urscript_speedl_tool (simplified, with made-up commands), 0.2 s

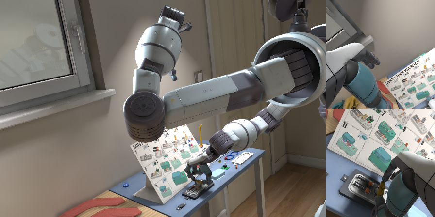R 73 702 1299, -5 100 5, -72 -8 69, 27, tips 24 26 132, 25 91 135, 9 55 82. L -33 180 1259, 0 100 0, 73 0 -68, 119, tips 22 14 152, 30 -130 154, 6 -130 154. Base. Camera 740, -3 24 97, 99 14 0

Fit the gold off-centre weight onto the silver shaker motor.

right: speedl(in_tool([0.000, 0.000, 0.000, 0.00, 0.00, 0.00]), a=5)
right: rq_move(191)
right: set_thumb([0.000, 0.000, 0.000])
right: set_index([0.000, 0.000, 0.000])
right: set_middle([0.000, -0.005, 0.019])
left: speedl(in_tool([0.000, 0.000, 0.000, 0.00, 0.00, 0.00]), a=5)
left: rq_move(0)
left: set_thumb([0.000, 0.000, 0.000])
left: set_index([0.000, 0.000, 0.000])
left: set_middle([0.000, 0.000, 0.000])
set_base([0.000, 0.000, 0.00])
